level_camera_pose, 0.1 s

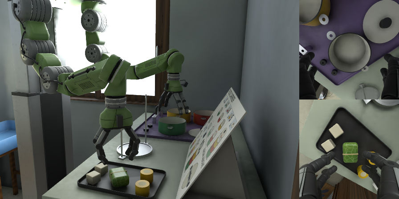R -95 294 644, 0 100 0, 93 0 36, 60, tips 18 -38 147, 18 38 146, -18 38 146, -18 -38 146. L 118 265 1124, 0 100 0, 54 0 -84, 126, tips 18 84 141, 18 -84 140, -18 -84 140, -18 84 141. Base. Camera 384, 0 19 98, 100 -1 0
R476574411500600500593500536060t500500500i500500500m500500500r500500500 L529566531500600500554500416126t500500500i500500500m500500500r500500500 B500500500

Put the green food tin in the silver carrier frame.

L529572530r500499500
